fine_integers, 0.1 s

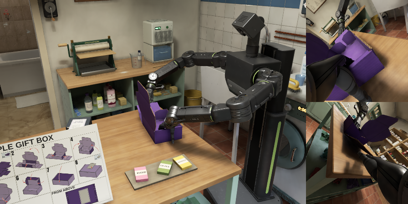R 561 -348 1, 23 14 -96, 42 88 23, 24, tips 46 88 63, 22 120 81, 3 129 86, -15 122 82, -33 103 72. L 555 95 18, 0 0 -100, -10 99 0, 81, tips 12 11 103, 18 -89 104, 3 -90 106, -11 -90 102, -24 -88 86. Base. Camera 922 1257 765, -22 -89 -41, -97 25 -3
56109,-34825,55,6808,28522,2874,2443,4609,8752,6267,2223,12028,8135,334,12881,8563,-1474,12181,8191,-3324,10317,7177,55456,9505,1793,-1594,31370,-33,8060,1230,1090,10301,1755,-8939,10411,321,-8983,10573,-1076,-9006,10189,-2395,-8805,8566,0,0,0

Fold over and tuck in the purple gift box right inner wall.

55998,-32677,-769,6890,28539,3531,2463,4585,8803,6279,2222,11994,8174,326,12895,8547,-1478,12126,8251,-3337,10284,7182,55488,9569,1124,-1587,31363,-35,8060,1234,1096,10351,1748,-8907,10424,315,-9003,10570,-1069,-8973,10170,-2404,-8832,8582,13,7,3
